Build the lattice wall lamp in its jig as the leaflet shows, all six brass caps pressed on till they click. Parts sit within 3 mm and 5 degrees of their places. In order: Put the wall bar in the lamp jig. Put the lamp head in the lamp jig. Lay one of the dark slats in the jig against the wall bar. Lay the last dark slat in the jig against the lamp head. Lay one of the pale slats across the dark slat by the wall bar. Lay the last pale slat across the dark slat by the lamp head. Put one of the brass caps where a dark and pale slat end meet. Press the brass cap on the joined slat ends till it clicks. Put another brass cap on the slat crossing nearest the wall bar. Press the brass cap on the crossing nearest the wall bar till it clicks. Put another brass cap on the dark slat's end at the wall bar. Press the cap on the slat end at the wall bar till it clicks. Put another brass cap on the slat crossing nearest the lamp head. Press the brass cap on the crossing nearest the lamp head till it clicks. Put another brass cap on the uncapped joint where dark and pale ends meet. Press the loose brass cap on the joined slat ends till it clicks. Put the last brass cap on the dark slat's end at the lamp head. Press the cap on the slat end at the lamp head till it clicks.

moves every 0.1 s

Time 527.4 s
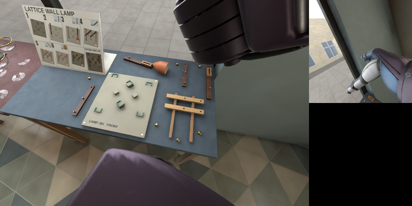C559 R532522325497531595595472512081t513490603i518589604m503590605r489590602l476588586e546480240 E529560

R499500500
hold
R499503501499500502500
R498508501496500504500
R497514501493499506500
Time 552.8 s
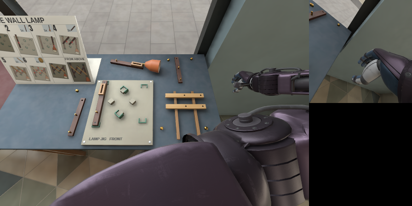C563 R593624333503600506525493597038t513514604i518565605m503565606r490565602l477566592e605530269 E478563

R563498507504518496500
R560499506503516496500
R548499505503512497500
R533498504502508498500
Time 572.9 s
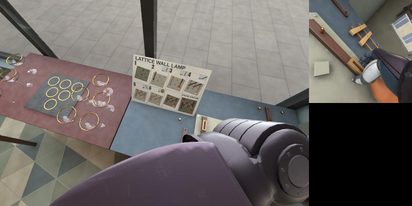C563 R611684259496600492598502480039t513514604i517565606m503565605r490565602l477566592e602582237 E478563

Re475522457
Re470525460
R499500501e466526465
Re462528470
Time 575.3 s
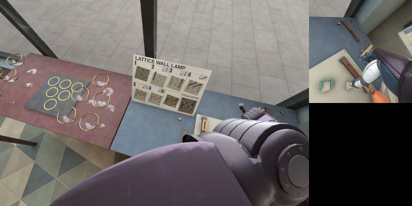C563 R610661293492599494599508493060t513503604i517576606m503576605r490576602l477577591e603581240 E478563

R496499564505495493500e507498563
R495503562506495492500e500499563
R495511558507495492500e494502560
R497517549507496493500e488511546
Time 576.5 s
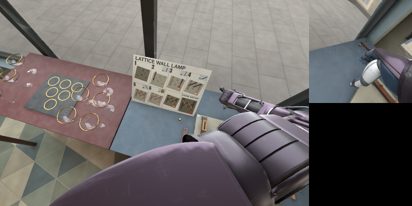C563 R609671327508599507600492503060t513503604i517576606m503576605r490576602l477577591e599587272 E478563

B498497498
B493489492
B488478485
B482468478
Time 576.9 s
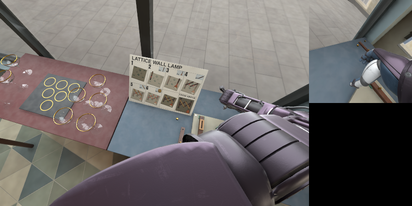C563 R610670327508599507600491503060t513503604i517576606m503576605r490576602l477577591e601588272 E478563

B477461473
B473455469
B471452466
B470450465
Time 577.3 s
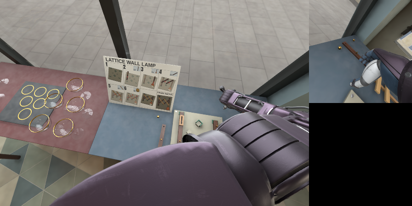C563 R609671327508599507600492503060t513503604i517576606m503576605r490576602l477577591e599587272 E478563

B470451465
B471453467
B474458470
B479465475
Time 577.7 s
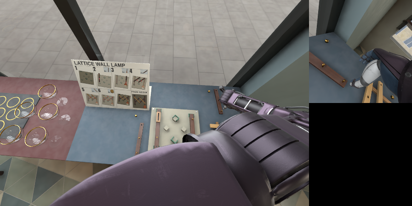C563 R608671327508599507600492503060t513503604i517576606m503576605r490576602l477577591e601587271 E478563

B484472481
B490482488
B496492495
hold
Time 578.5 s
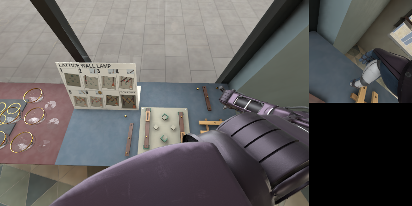C563 R609671327508599507600492503060t513503604i517576606m503576605r490576602l477577591e599587272 E478563

R488503512505500496500
R481505518507500495500
R477507522508500494500e482522512
R475508525508500495500e483511526
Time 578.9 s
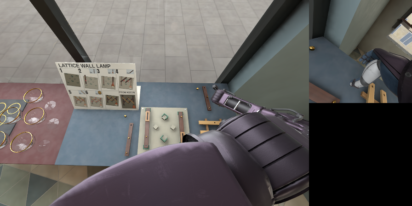C563 R602673334515598516599485502060t513503604i517576606m503576605r490576602l477577591e593595275 E478563

R472508531503500500500e480508533
R469509537495501507500e474513532
R471508535489501510500
R477506529488500510500
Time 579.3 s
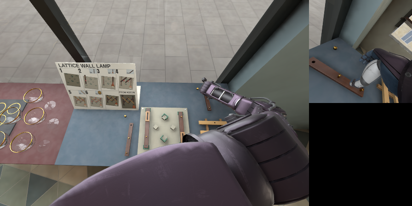C563 R591677348509599511600491502060t513503604i517576606m503576605r490576602l477577591e583600288 E478563

R483504520490499508500
R488503513493500506500
R494501506496500503500
hold
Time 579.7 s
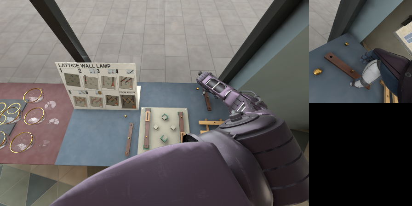C563 R585678354500600500600500502060t513503604i517576606m503576605r490576602l477577591e575602295 E478563

hold
hold
hold
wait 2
R500499498
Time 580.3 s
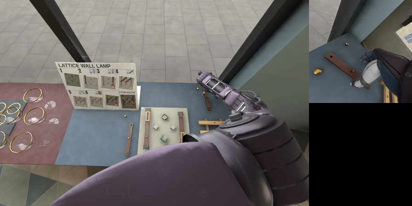C563 R585678354500600500600500503060t513503604i517576606m503576605r490576602l477577591e576602295 E478563

hold
R499499499
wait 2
Rt500499500i501502500
Rt500495500i501506500m501504500r500489498l500496501
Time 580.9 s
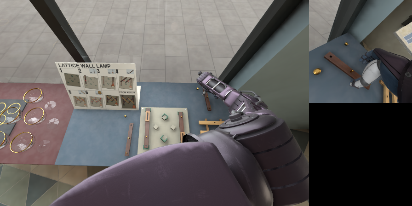C563 R585678354500600500600500503061t513502604i518577606m503576605r490575602l477577591e576602294 E478563

Rt500490500i502508500m502509500r501466484l503475500
Rt500489499i502511499m502512500r501462468l506457484
Rt500492499m501510500r502474460l505463463
Rr501490473l502483461
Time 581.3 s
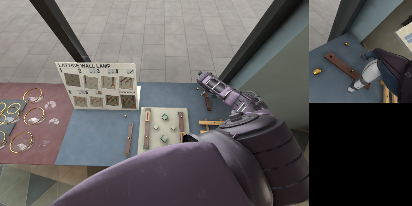C563 R585678354500600500600500503081t512491604i520587605m505589606r491535564l483531565e576602294 E478563

Rr501498489l500499479
Rl499502493
Rt500507501i500497500m500495499r500500496l500501497
R500502499t500516501i500488500m500488499
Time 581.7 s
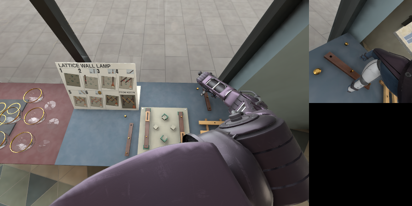C563 R585678354500600500600500503079t513494604i520584606m505586605r492534557l482533551e576602294 E478563

R500505499m500489500
R499508499t500511500i500493499m500487500
R499509500t500512500i500491499m500488500
R500509500t500507500i500489500m500488500
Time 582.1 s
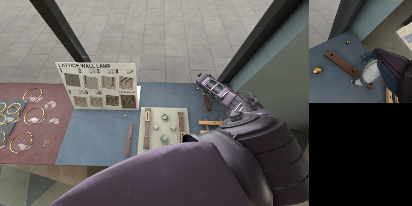C563 R586682354500600500600500503047t513511605i520570605m505570605r492534556l482533550e574604295 E478563

R500509499t500506500i500494500m500495500
R499509499i500495500m500496500
R500508499t500507499r500500499l500500499
R500507500t500501500r500501500l500499500
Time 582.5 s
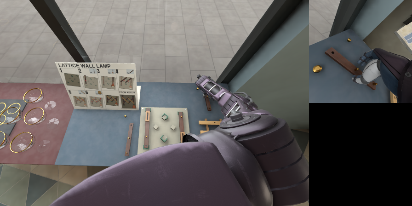C563 R586686354500600500600500503035t513517604i520564605m505564605r492534555l482533550e571605296 E478563

R499506499t500507499i500496499m500496499r500500499l500500499
R499506499t500498500i501500500m501499500r500500501l501500500
R499506499i500501500
Rl500500501
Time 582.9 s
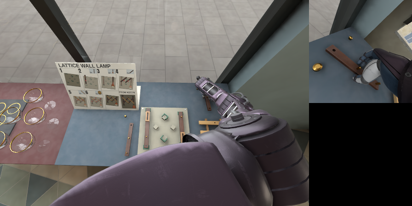C563 R586689354500600500600500503034t513516604i520563605m506563605r492534556l482533550e568607296 E478563

Rm500501500
Rr500500499
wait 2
Rt500510500i500490500m500490500
Rt500512500i500489500m500488500
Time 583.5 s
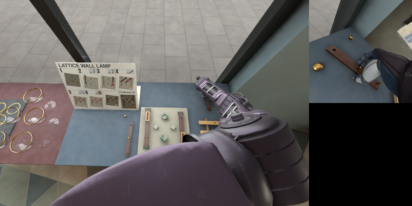C563 R586689354500600500600500503026t513520604i520558605m506559605r492534555l482533550e568607296 E478563

Rt500503500i500496500m500497500
Rt500504499i500499499m500499499r500500499l500500499
Rr500500498l501500498
Rt500505499m500498499r500500497
Ri500498500l501500498
Rr500500498l500500498
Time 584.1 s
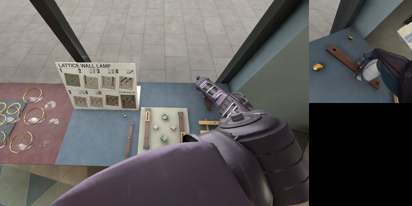C563 R586689354500600500600500503019t512524604i520556605m506556605r492534552l482533548e568607296 E478563

Rt501503500r500501498
Rl500501499
Rl500501499
hold
R500491500500498500500
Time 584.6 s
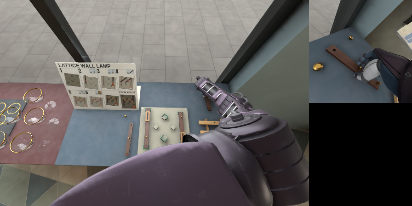C563 R586689354500600500600500503019t513524604i520556605m506556605r492534551l482534546e568607296 E478563

R498480499500496500500
R490468494501488500500
R480461488501478500500e543475481
R469468481500472500500
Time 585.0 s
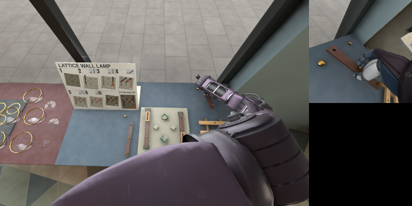C563 R582677352500600501598500520019t513524605i520556605m506556604r492534551l482534546e581600290 E478563

R461481476499471500500
R458492475499470500500t500504499i500497500m500498500
R458497476499470500500
R461499478499470501500
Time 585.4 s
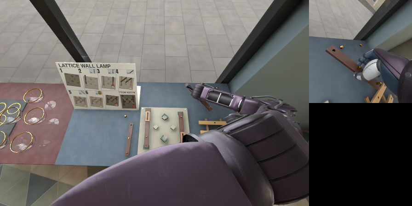C563 R566672342501600500581499559019t513524604i520556605m506556605r492534551l482534546e589596285 E478563

R462500478500470501500
R463500478500470500500
R463500478500470500500e504496499
R464499480500470501500
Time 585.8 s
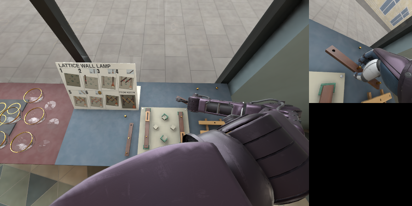C563 R550672333501600500548499588019t513524604i520555606m506556605r492534551l482534546e591594284 E478563

R464499480500470501500
R464500479499470500500
R463500479499470500500
R463499479500470500500
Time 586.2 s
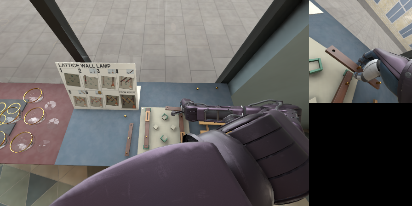C563 R535671324501600500506500600019t513524604i520555606m506556605r492534551l482534546e591595283 E478563

R463499478500470501500
R462499478500470501500
R461499478500471500500
R458500476500471500500e489508508
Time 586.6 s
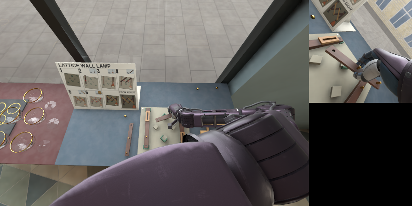C563 R520671315500600500463500593019t513524604i520555606m506556605r492534551l482534546e589597284 E478563

R457501475499471500500
R459503477499474500500
R462506479500478501500
R473510485500484501500
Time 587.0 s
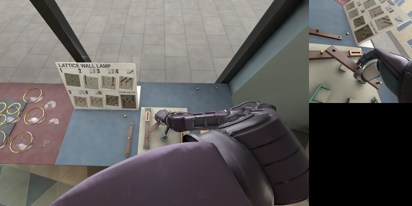C563 R503673305500600500431500573019t513524604i520555606m506556605r492534551l482534546e582603287 E478563

R485512491499490500500
R494508496499495500500
hold
hold
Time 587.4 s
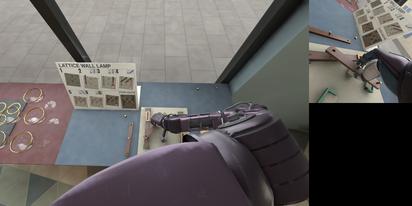C563 R499676303500600500425500566019t513524604i520555606m506556605r492534551l482534546e579605287 E478563

hold
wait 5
R499500501
hold
hold
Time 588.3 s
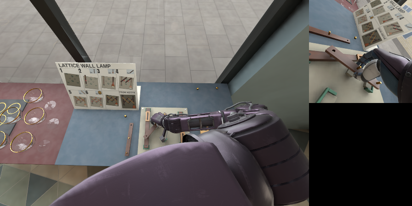C563 R499676303500600500425500566019t513524604i520555606m506556605r492534551l482534546e579605287 E478563

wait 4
R499502499499501500500
R500503499499501501500
R500502499499501501500i499497499
R500502500
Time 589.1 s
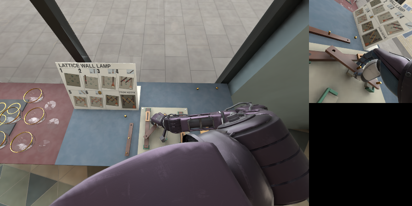C563 R500677303499600498425500567019t513524604i520555605m506556605r492534551l482534546e579605287 E478563

hold
R499502500
R499502499
R499503499
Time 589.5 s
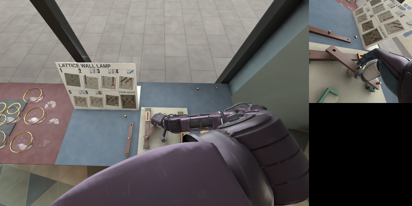C563 R500678303499600498426500567019t513524604i520555605m506556605r492534551l482534546e579605287 E478563

R499504500
R499504500
hold
hold
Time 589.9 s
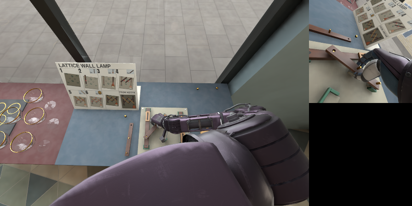C563 R500679303499600498426500567019t513524604i520555605m506556605r492534551l482534546e579606286 E478563

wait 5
R499502500
R499504500500499500500
R499505500
R499504500
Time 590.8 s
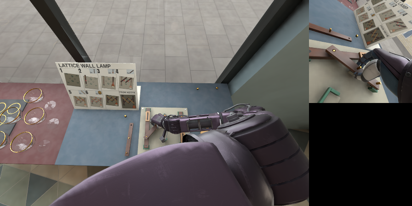C563 R500681303499600498425500566019t513524604i520555605m506556605r492534551l482534546e578606286 E478563

R499503500
R498503500
hold
hold
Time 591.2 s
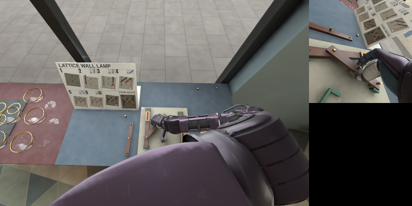C563 R499682303499600498425500566019t513523604i520555605m506555605r492534551l482534546e577607286 E478563

R500500499
R501500498
R501500498
hold
R500500500
R499501501
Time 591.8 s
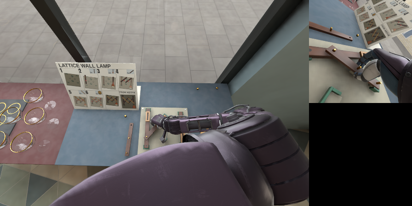C563 R500682303499600498425500566019t513524604i520555605m506556605r492534551l482534546e578607286 E478563

hold
R499500501
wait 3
Rt500503500i500499500m500499500
R499499500t499500500i500499500m500499500
Rt500498500i500502500m500502500
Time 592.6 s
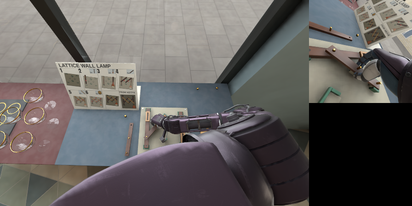C563 R500682303499600498425500566020t512523605i520555605m506556605r492534551l482534546e578607286 E478563

Rt500496500i500504500m500505500
Rt500492500i500508500m500508500r500500501l500500501
Rm500506500r500500502
Rt500496500r500500503l500500501
